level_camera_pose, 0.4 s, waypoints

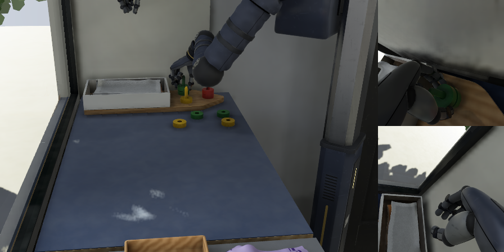R -202 251 1588, 0 100 0, -90 0 44, 20, tips 15 29 124, 21 64 125, 4 65 125, -13 65 121, -28 66 109. L -17 554 1669, 0 100 0, 83 0 -55, 40, tips 15 -18 125, 24 -73 125, 7 -73 125, -10 -40 65, -21 -40 59. Base. Camera 1544, 0 40 92, 100 -1 0
R449563647500600500410500544020t500500500i500500500m500500500r500500500l500500500 L496638667500600500583500445040t500500500i500500500m500500500r500500500l500500500 B500500500

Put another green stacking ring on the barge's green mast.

L496638667500600500583500445053t500507500i500492500m500492500r500500499
